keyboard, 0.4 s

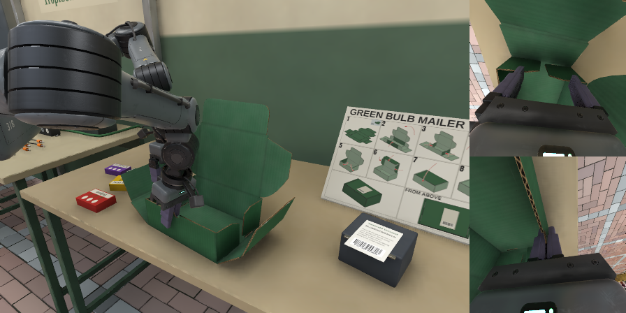R -175 405 605, -26 95 16, -62 -4 -79, 7. L -189 362 741, 0 100 0, 62 0 79, 90. Base. Camera 458, -1 37 93, 100 3 0

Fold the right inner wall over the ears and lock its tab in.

R> x7 L> a8 f6 s10 x8
